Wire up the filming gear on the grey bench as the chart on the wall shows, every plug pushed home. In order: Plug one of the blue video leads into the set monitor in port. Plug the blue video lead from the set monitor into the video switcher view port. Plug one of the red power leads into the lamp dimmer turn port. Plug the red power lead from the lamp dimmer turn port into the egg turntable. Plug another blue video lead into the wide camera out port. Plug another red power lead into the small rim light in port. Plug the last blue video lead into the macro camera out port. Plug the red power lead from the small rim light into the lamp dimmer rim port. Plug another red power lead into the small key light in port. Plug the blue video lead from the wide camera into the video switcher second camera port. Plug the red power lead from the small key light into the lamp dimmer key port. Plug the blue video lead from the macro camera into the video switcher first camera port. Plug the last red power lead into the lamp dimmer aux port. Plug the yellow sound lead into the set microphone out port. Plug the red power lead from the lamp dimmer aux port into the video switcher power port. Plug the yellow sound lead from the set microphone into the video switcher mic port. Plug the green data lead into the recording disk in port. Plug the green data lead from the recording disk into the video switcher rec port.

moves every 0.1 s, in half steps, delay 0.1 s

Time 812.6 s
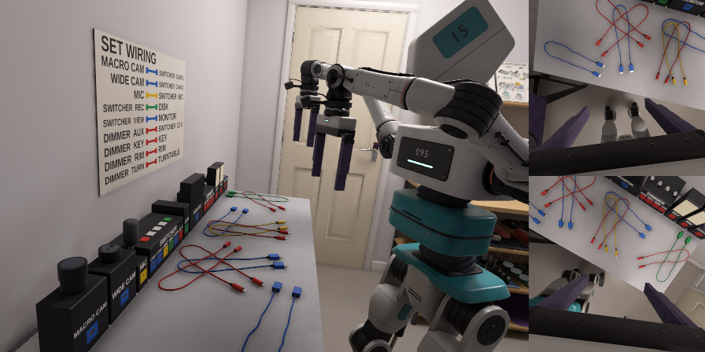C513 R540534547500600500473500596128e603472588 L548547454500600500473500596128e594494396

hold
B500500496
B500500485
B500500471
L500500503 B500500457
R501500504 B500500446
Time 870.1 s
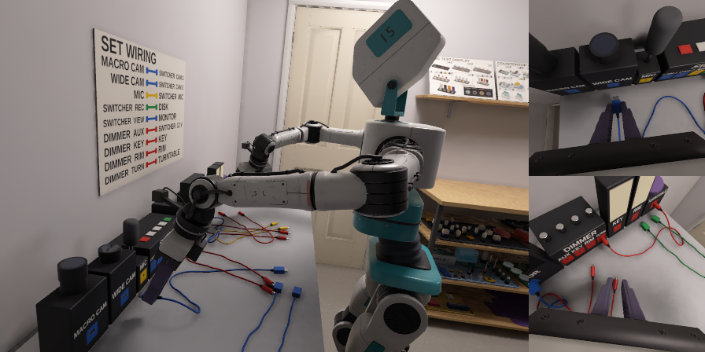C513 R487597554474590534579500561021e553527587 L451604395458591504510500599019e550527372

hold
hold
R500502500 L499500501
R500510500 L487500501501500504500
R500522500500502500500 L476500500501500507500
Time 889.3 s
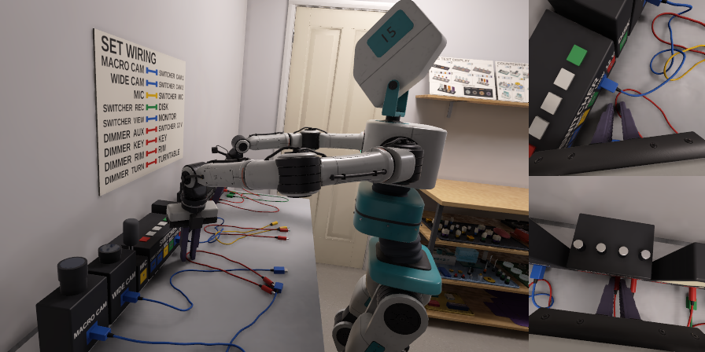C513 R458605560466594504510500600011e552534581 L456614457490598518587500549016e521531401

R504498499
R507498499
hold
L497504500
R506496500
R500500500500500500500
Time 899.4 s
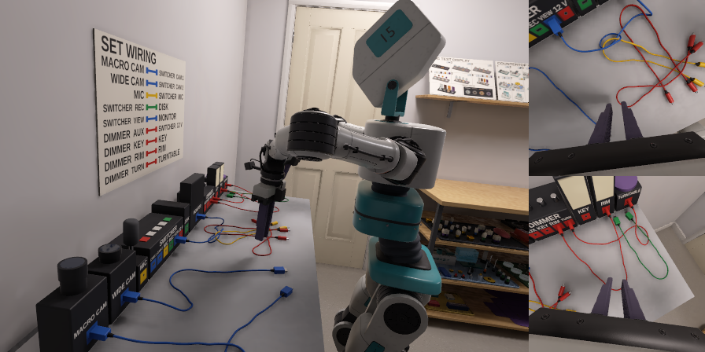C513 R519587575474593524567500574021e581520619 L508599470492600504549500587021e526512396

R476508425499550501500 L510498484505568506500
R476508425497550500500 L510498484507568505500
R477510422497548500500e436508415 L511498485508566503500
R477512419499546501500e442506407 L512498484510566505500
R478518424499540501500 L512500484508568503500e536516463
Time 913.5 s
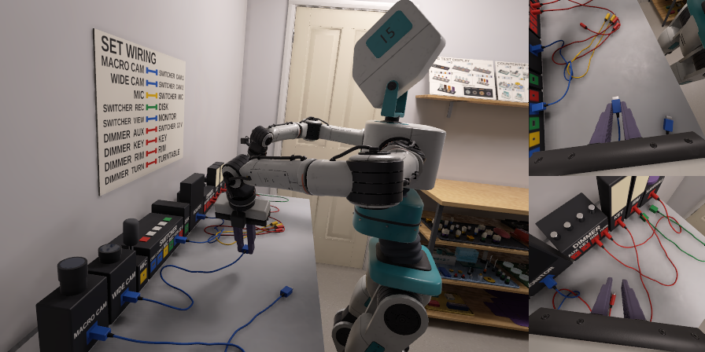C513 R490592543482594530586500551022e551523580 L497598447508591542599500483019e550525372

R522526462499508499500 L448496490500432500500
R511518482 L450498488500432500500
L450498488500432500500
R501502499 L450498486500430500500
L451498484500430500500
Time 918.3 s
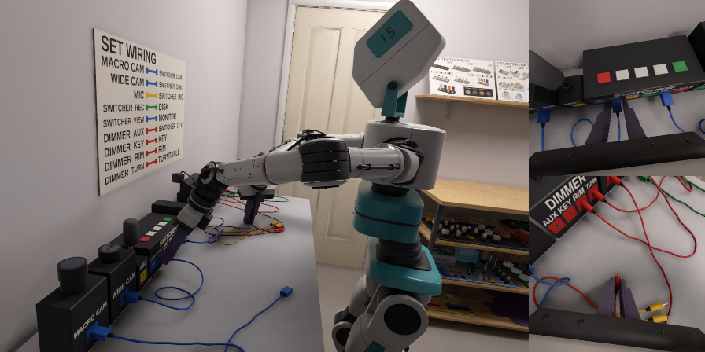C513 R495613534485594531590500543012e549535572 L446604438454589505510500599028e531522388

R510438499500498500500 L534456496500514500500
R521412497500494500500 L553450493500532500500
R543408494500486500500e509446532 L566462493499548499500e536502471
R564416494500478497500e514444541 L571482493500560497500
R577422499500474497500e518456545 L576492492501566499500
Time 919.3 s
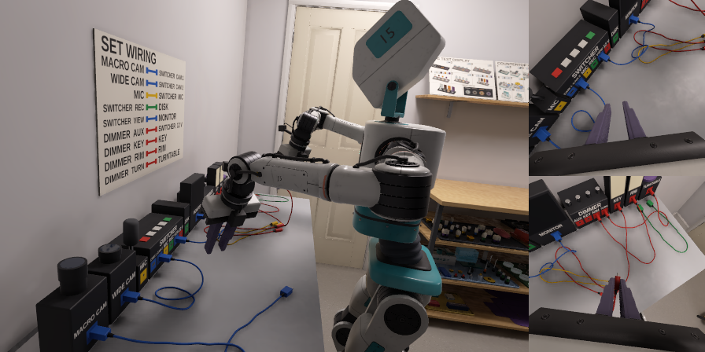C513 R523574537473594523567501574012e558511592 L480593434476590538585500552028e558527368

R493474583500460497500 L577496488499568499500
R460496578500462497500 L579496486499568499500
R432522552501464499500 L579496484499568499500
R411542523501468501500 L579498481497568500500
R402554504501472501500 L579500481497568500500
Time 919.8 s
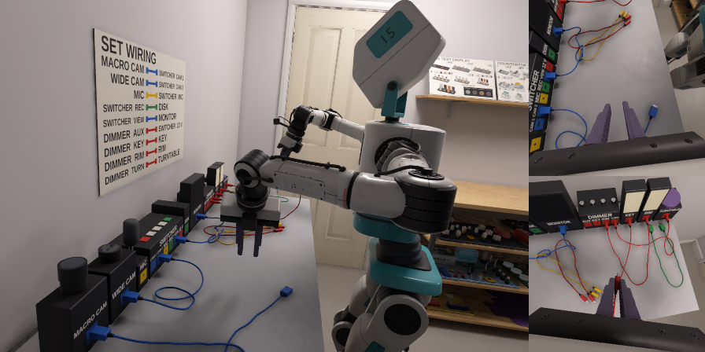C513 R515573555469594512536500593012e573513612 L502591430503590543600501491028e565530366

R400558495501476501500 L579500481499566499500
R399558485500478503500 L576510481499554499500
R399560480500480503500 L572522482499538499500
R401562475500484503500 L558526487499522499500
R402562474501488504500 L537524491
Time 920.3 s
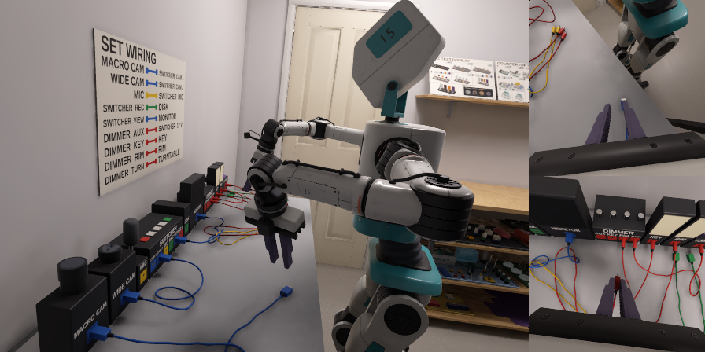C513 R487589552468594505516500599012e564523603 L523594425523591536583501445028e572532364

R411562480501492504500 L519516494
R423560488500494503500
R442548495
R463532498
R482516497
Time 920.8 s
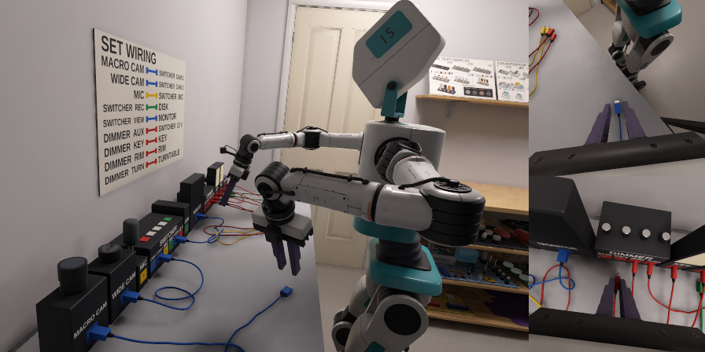C513 R468603549467594503510500600012e554533587 L526597424524591535583500444028e575533363

hold
hold
R500500500
hold
R490500504501500504500 L500508500
R478500506502500509500 L500520500
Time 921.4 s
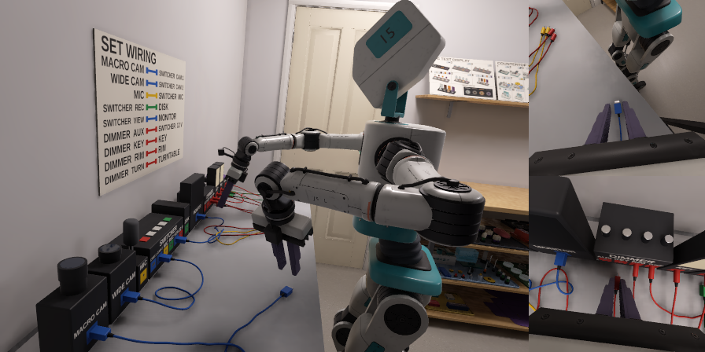C513 R466605549466594503510500600012e553535585 L526597424524591535583500444028e575533363

R477502504501500507500 L499534499
R481502503 L499542496
R483500502 L497544497e494504502
R484498500 L499544499
R486498502 L499538499
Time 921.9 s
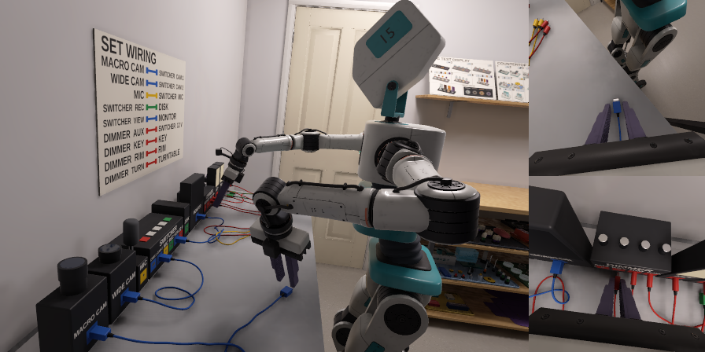C513 R461605550462592504510500600012e552535583 L526606424524590535583500444028e574533364

R486498502 L500528500
R477496501 L500518500
R469496504 L500514500
R469496504 L497510500
hold
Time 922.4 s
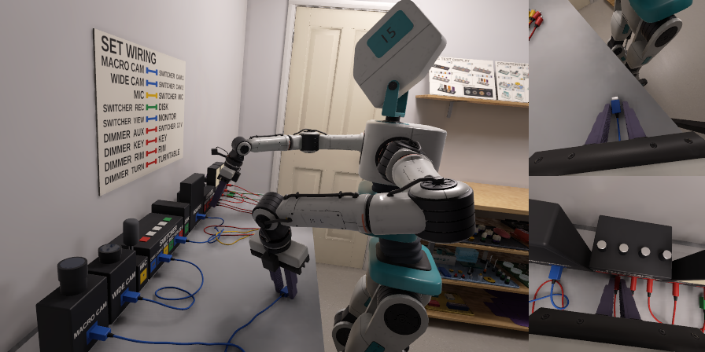C513 R458605551464593504510500600012e550536577 L526613424524591535583500444028e572532364

R490498501
R503498500e508492530 L497504500500502500500
R506498500
L499504499499500501503
hold
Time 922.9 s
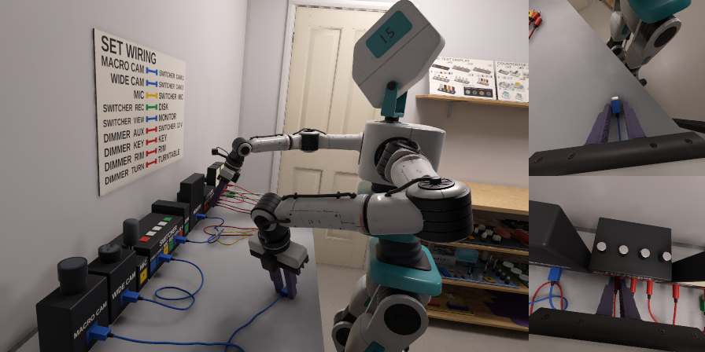C513 R457605551461592504510500600012e551535580 L526613424525590535582500443027e572532364

R506496500 L497504500
hold
hold
R500500500500500500500
hold
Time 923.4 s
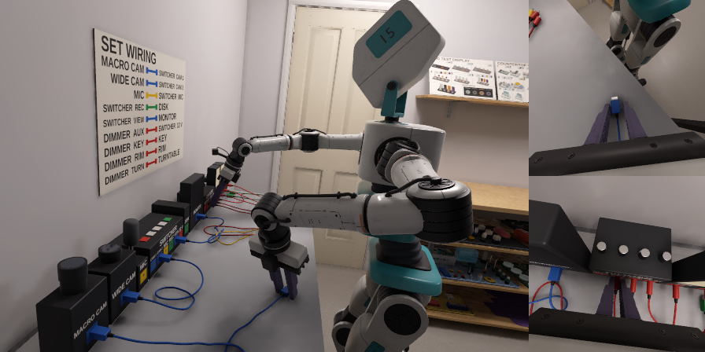C513 R457605551461592504510500600012e551535580 L526613424525591535582499443029e572532364

hold
hold
R500500500500500500500
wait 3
R500500500500500500510 L496504501501500501470
hold
hold
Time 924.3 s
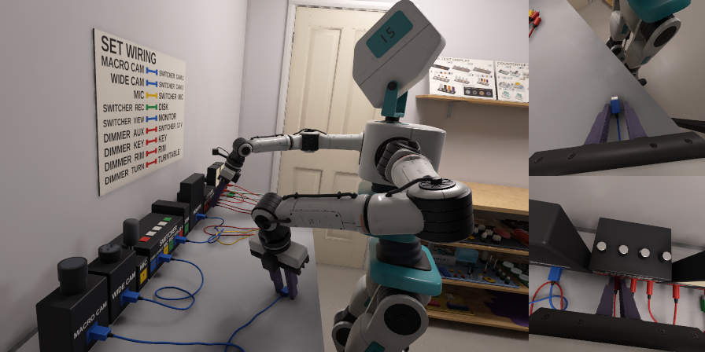C513 R457605551461592503509500600012e551535580 L526613424524591535582500443029e572532364

hold
hold
hold
hold
R507484499501502499500 L499490501
R517466498501498499500 L496470501500498500500
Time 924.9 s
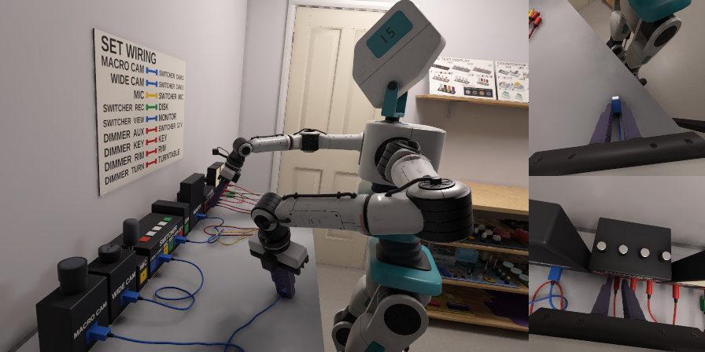C513 R457605551461592504510500600022e551535580 L526613424524591535582500443019e572532364

R530454492501480499500 L487440503500488500500
R539452487499458499500 L476420506500476500500
R542466481499442499500 L456428507500458500500
R540486478500432497500 L436448509500442497500
R538498477500428497500e515502529 L424464508501432499500
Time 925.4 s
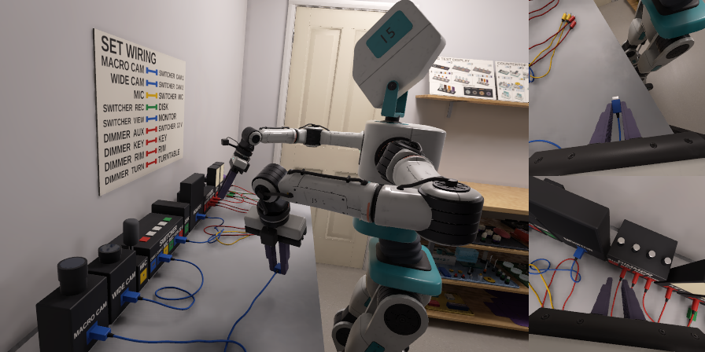C513 R467594547462592491476499597022e556531591 L518596425514591539594500465019e575533363

R537500478500426497500 L423474509500430500500
R540496478500426500500 L424478508500430500500
R541496480500428500500 L423484507500428500500
R542500481501428499500 L422490505500428503500
R541498483501426499500 L423496504500428503500
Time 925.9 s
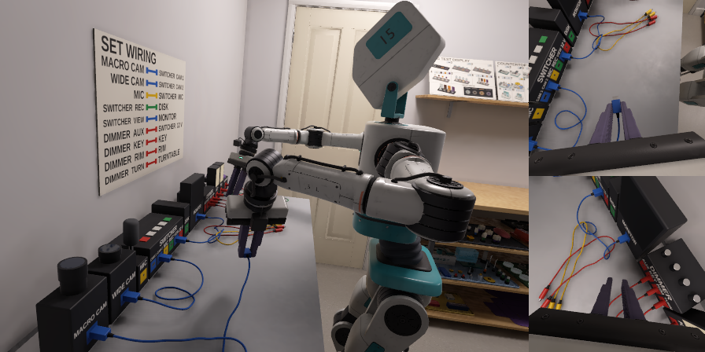C513 R477593541477593470419499559022e559533597 L497590427487591540595499531019e572532364

R544498483501426499500e494502487 L425502502500428500500
R545500484501428499500e490498482 L423506501500428500500
R542498484500428500500e484498476 L425512500500428500500
R541498486501426499500e483498469 L428518500500430500500
R542496487501426499500e482494468 L425524500501430501500e434482529
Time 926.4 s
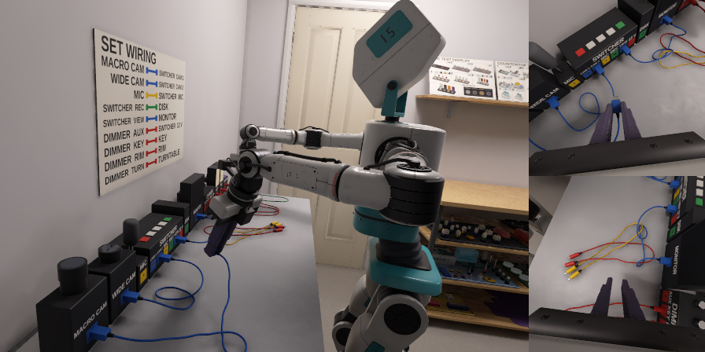C513 R489593537502593463400500493022e557534593 L476592428465591523554500584019e561528367

R543498489500428500500 L425530500500432503500e427476538
R542498490500428500500 L428536500499450501500
R542498490503426500500 L433546503500468500500
R542496490501426501500 L450542501500484500500
R540498491501428501500 L469530501
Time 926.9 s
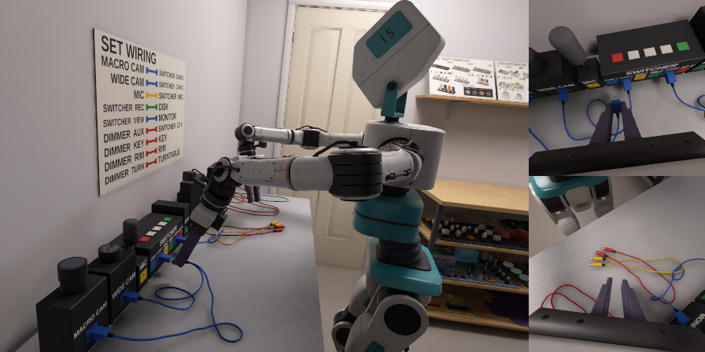C513 R501592534525593474428500430022e552533584 L456602428458591505511500599019e542523377

R539498492501428501500e490490474 L484514500
R539496492500428500500e493488477
R537496494500428500500e493490480 Le500502500
R536498492500428500500e493482483
R536498492501428501500e494476487 L501502499e500506500
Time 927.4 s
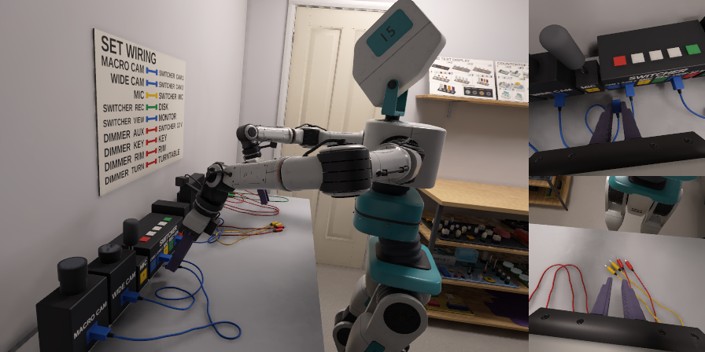C513 R512591532534594496489500401022e550531578 L453605429458591504510500599019e538523380

R536498492501428501500e496470490 Le499494501
R543510489500440500500e499472496
R551526485499456499500
R542528484499476499500
R530524489500492500500
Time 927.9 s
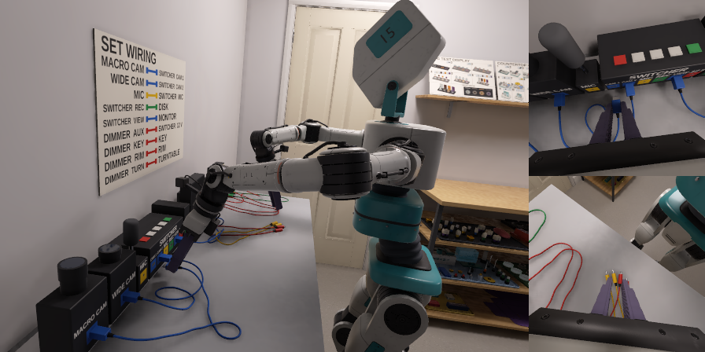C513 R523595529531594515543500410022e550525577 L453605428458591504511500599019e538524380

R516512494
R504504499
R500500500499500499500
R500500500
hold
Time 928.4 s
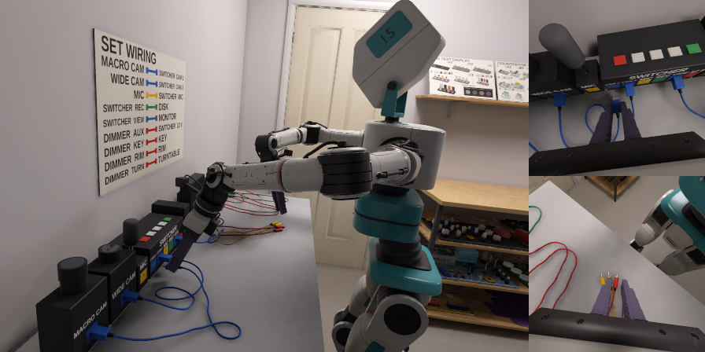C513 R526597527531594515545500411022e550527578 L453604428458591504510500599019e538524380

R500502500500500500496
R505508503 L489500499501500504500
R514518507 L476500500502500509500
R523530511 L476500503
R529540515500502500500 L481500503
R528544513 L486500502
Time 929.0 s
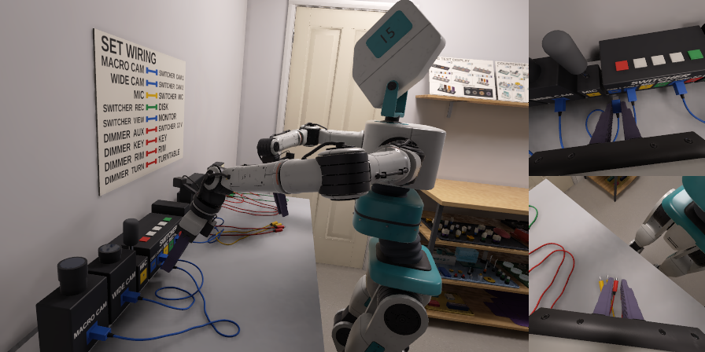C513 R528600528531594515545500411018e551529580 L450605428455589505510500599019e538524381

R523546511e507516517 L484500500
R515538505 L484500500e490496509
R504528502 L486498502e488494511
R500520500 L479498503e485496513
R497512500 L469498504e486496515
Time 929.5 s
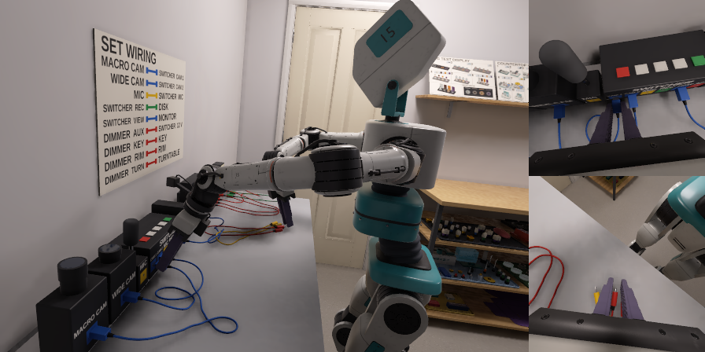C513 R534611531531594515544500410018e552533584 L446605429456590505510500599019e535524383

R489506496 L469498504e489496512
R482502492 L479498503e494504505
R472500487 L490498501e506500495
R468502485 L503500500e515498487
R472500487 L504498502e511506488
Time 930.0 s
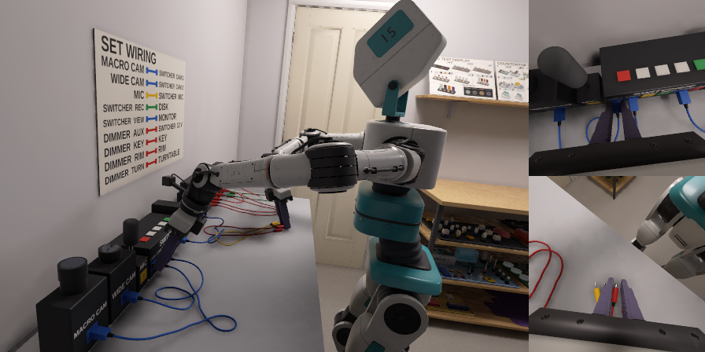C513 R532613530531594515544500410018e551535580 L445605429457590504510500599019e533523385

R477500489 L504498502e506500495
R489504494 Le501496499
R496506498
hold
hold
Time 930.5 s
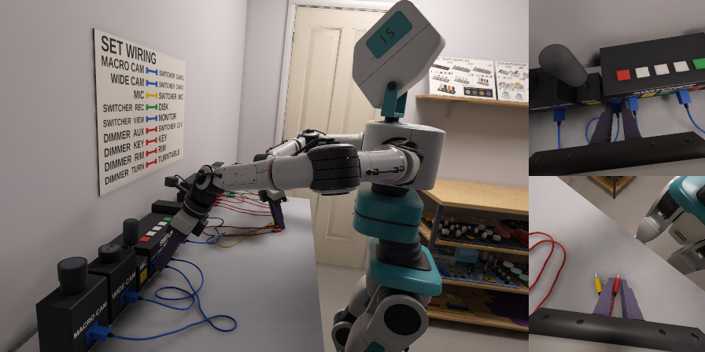C513 R526613527531594515544500410017e550535576 L445605429454589505510500599019e534524384

R499504499
hold
hold
hold
hold
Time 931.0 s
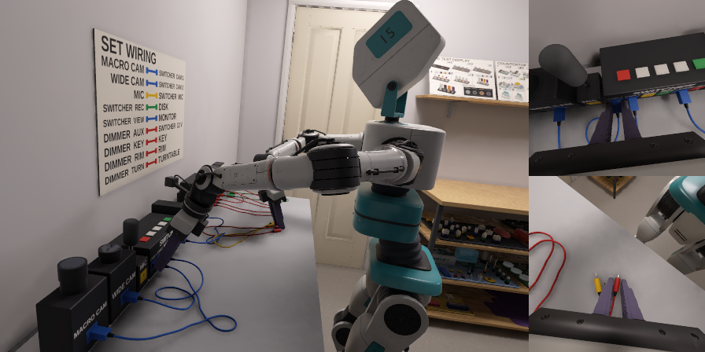C513 R526613527531594515544500410018e550535576 L445605429454589505510500599019e534524384

hold
hold
hold
hold
hold
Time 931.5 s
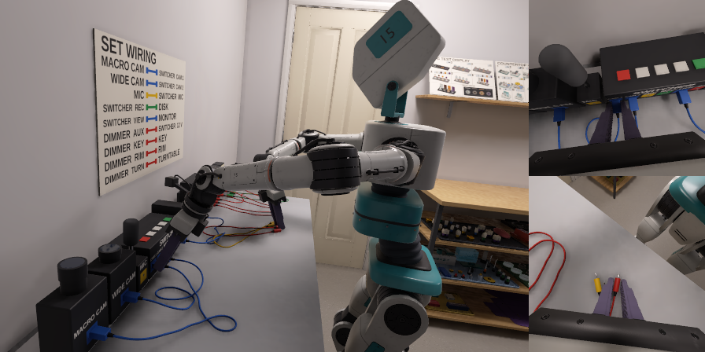C513 R526613527531594515544500410018e550535576 L445605429454589505510500599019e534524384

hold
hold
hold
hold
hold
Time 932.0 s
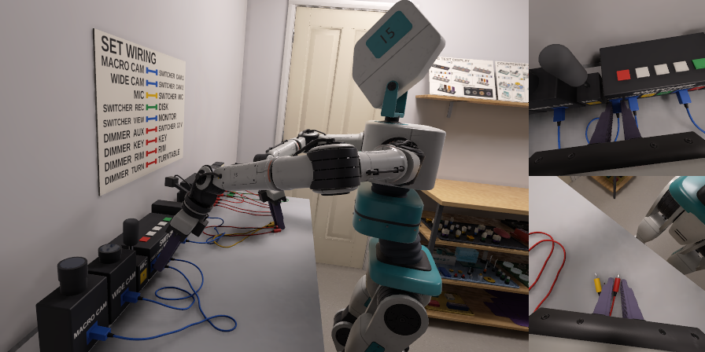C513 R526613527531594515544500410018e550535576 L445605429454589505510500599019e534524384

hold
hold
hold
hold
hold
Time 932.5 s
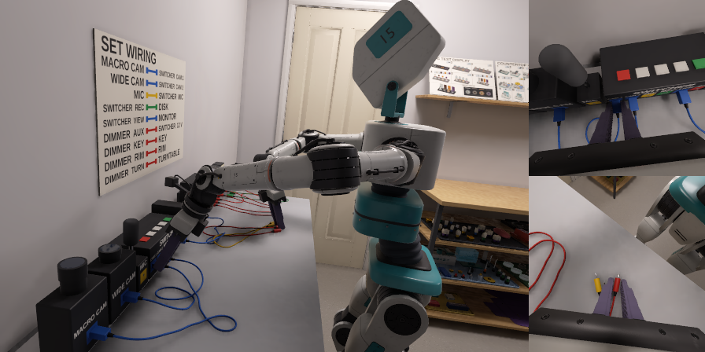C513 R526613527531594515544500410018e550535576 L445605429454589505510500599019e534524384

R499502499
R496502498
R495502497
R496504498
hold
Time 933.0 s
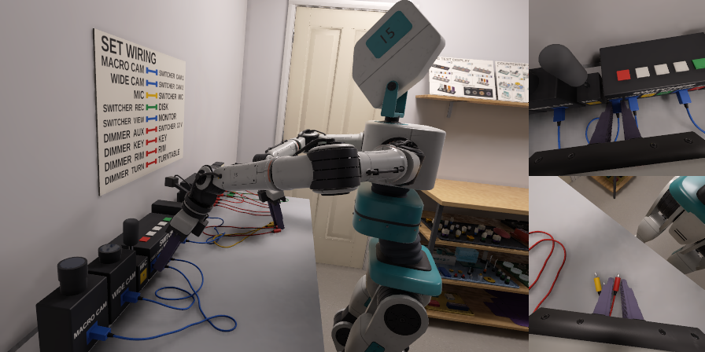C513 R526613527531594515544500410018e550535575 L445605429454589505510500599019e535524384

hold
hold
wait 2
R499504499499500501482 L504498502500500500510
L504498502500500500509
hold
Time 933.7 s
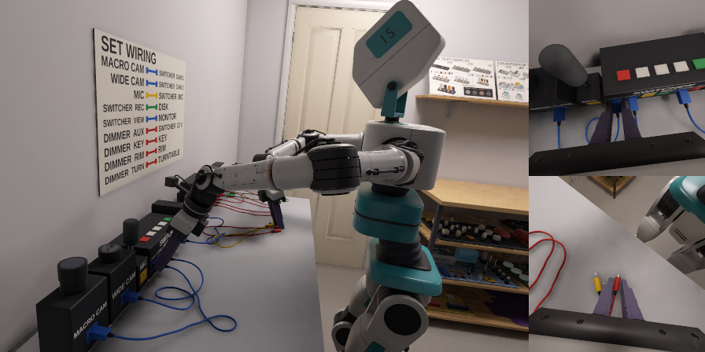C513 R526613527531594515544500410017e550535575 L445605429454589505510500599019e534524384

hold
R499504499
hold
R500496497 L503492497
R500480497 L509478498
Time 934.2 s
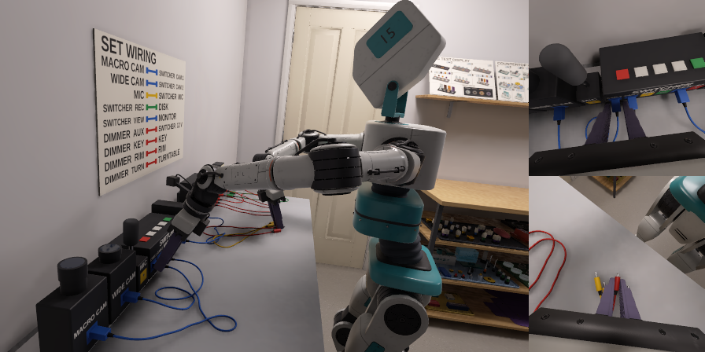C513 R526613527531594515544500410012e550535575 L446604429454589505510500599028e535524383

R499454501500508500500 L525460510500500497500
R491430502500522500500 L551446527500502497500
R484436500500538500500 L569446548499504496500
R477462501501556499500 L580460563499506493500
R473486503501566499500e505494514 L585472575499508493500
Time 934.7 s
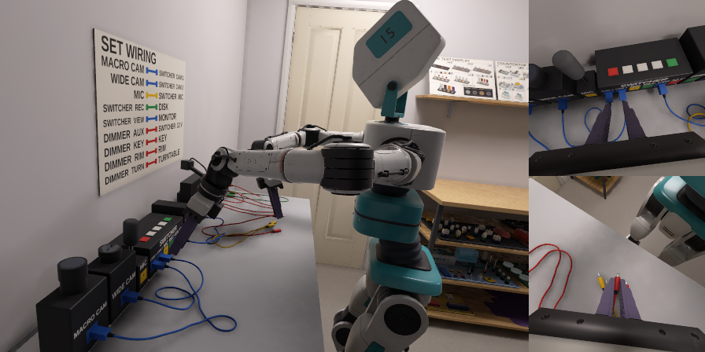C513 R524601527532594509529500404012e550530578 L456593435456590506512500599028e539522380

R470496502500570500500e507498520 L587476578499508493500
R467498502499570501500e508504525 L585476575499506493500
R467500502499568501500e511506528 L577480569499506493500
R467500502500568500500e511504528 L560486556499506493500
R466498501500570500500e512500529 L540490539
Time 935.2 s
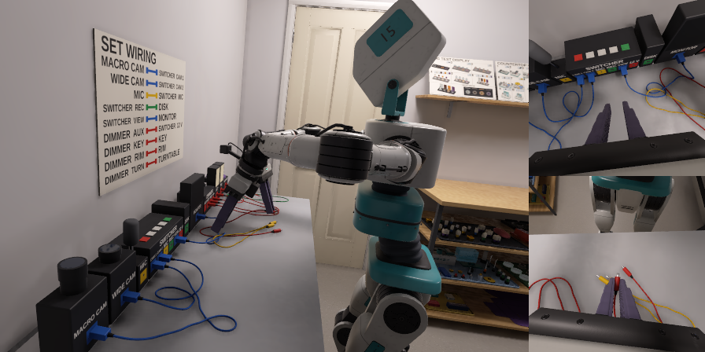C513 R515599528532594488465500406012e552530583 L478586454461592507518500598028e537517382

R464498502500570500500e512498529 L523496520500502497500
R463496503500568500500 L509498508
R464498505500568500500
R464498505500570500500
R464498505500570500500 L500500500
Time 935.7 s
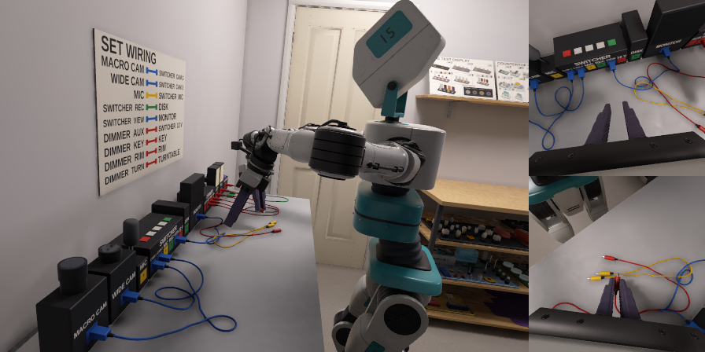C513 R506598528518594471415500448012e555530591 L484584460463593508520500598028e535516384

R463498506500568500500e513488523
R464498508500568500500
R463498509500570500500
R463498509500570500500
R464498511500570500500
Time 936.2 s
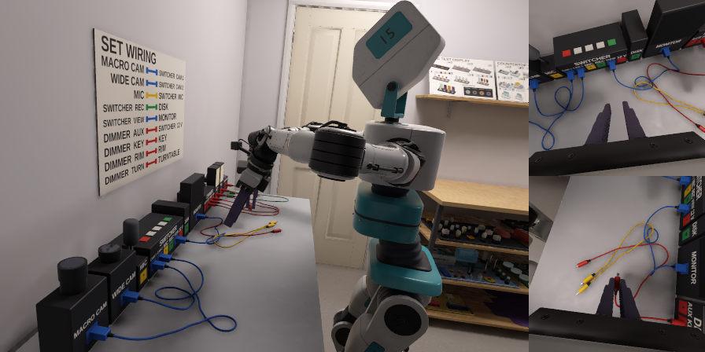C513 R495598530496594466401500512012e559528597 L484584460463593508520500598028e535517384

R464498511500570500500
R462498512500570500500e500474497
R464498513500568500500 Le500494500
R467498514500568500500
R467496514500570500500
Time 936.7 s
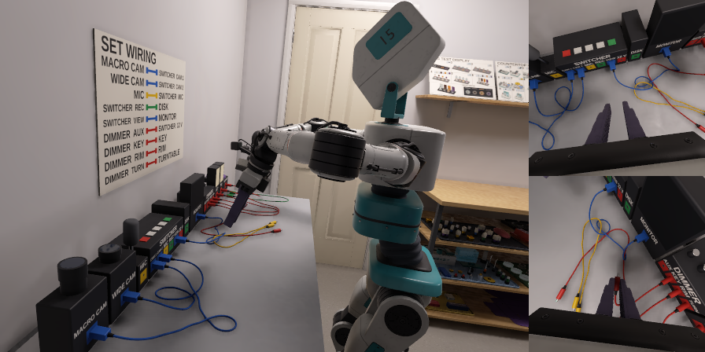C513 R486597533477594474425500566012e559523597 L484585460463593508520500598028e535517384

R467498514500570500500
R465500515500570500500
R465502515500570500500
R459510514501560501500
R448530514501544501500
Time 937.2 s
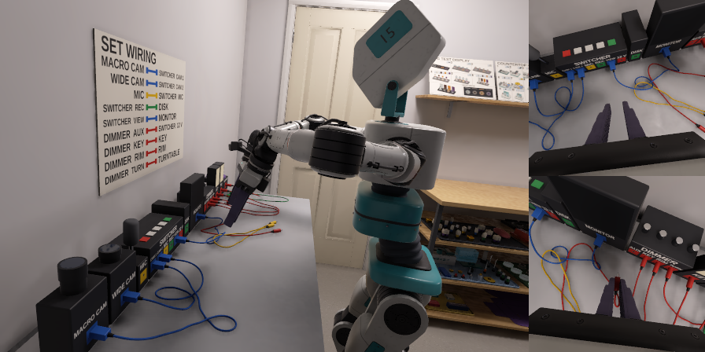C513 R476597537466594495488500599012e555520589 L484584460463593508520500598028e535516384

R450538510500526500500
R461532505
R477520501500502503500
hold
R499502501
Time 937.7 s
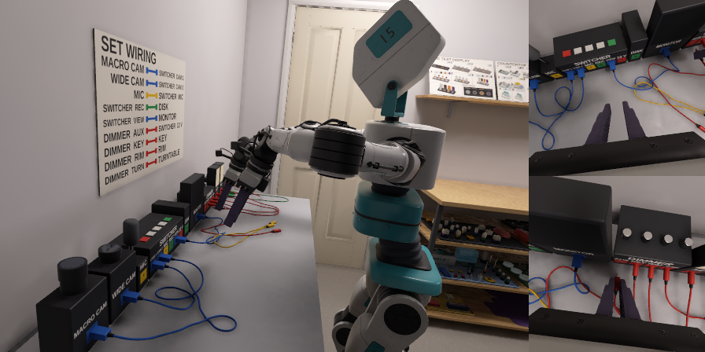C513 R465604540466594503510500599012e550526577 L484584460463593508520500598028e535516384

hold
hold
R487500503500500503500
R474500507500500506500
R474500504501500504500
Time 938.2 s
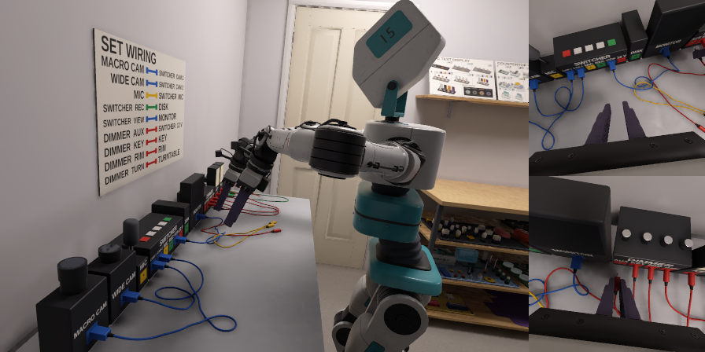C513 R464605540465594504510500599012e550527577 L484584460463593508520500598028e535516384

R481500503
R486500502
R484500503
R484500500
R484498500
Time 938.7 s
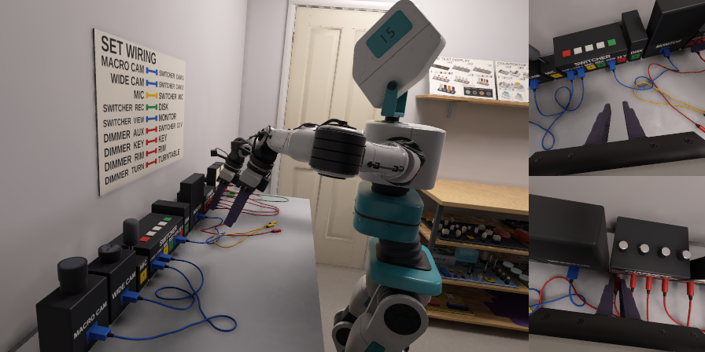C513 R458605541463593504510500599012e549529573 L484584460463593508520500598028e535516384

R474496504
R466496504
R467496505
R479496503
R490498504
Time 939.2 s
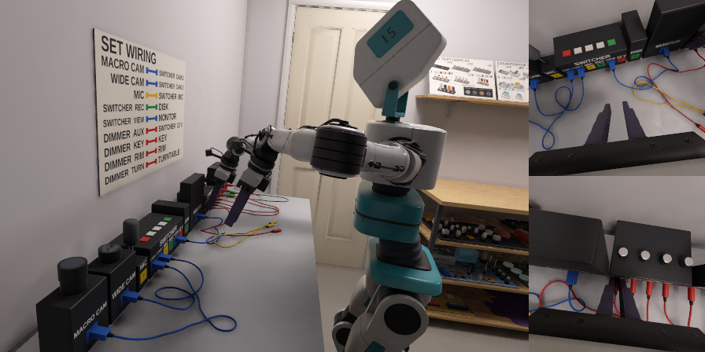C513 R456605541466594504510500599012e547531566 L485584460463593508520500598028e535516384

R501498501e506482534
R504498502
hold
hold
R500498500
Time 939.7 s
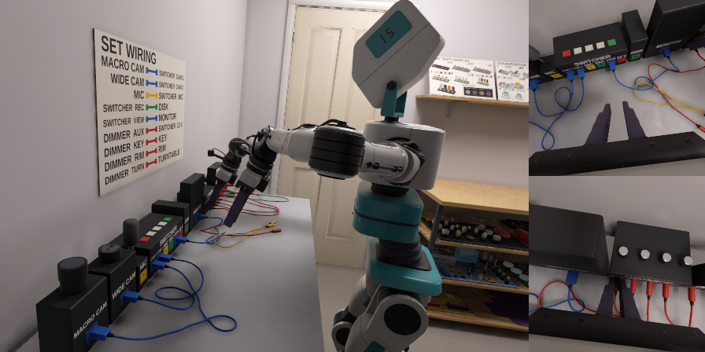C513 R456605541463593504510500599012e548529570 L484585460463593508520500598028e535516384

hold
hold
hold
R500500500
hold
hold
hold
R500500500500500500510 L500500500500500500493
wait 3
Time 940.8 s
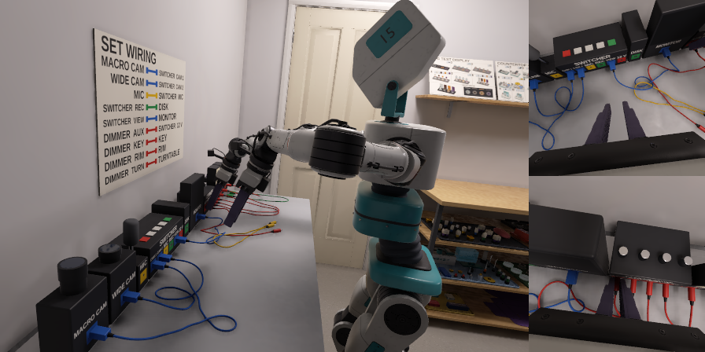C513 R456605541463593504510500599012e548529570 L484584460463593508520500598028e535516384

hold
hold
hold
R506488500 L504500507500506500500
R514472501 L507502517500516500500
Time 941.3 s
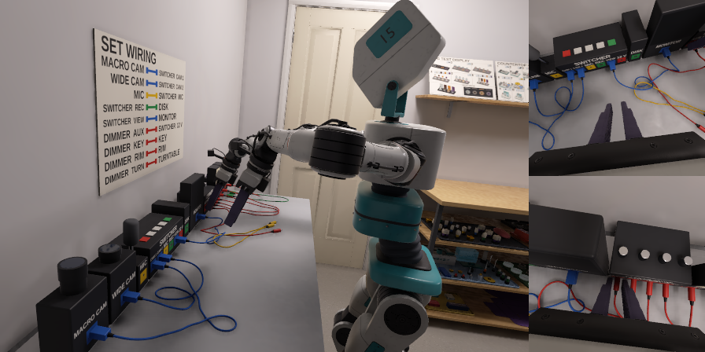C513 R456605541463593504510500599022e548529570 L484584460463593508520500598021e535516384

R533456513 L515502538499530499500
R556448530500502500500 L522504558499546499500
R576454553 L528506571500556500500
R588470569499504499500e553458605 L532506576500560500500
R592482577e562466600 L535506576499564499500
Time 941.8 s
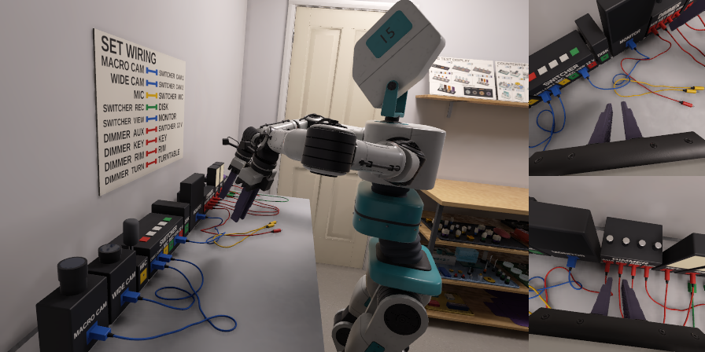C513 R470593549462592505511500599022e554519587 L490586474469593520556500583021e532516387

R593486578500504497500e573470595 L535508576500564497500
R594488580500504497500e577482587 L534506574501562499500
R593488578500504497500e586484582 L534506574500562500500
R593488581500504497500 L535506573500564500500
R593488581500504497500 L535506573500564500500e468498555
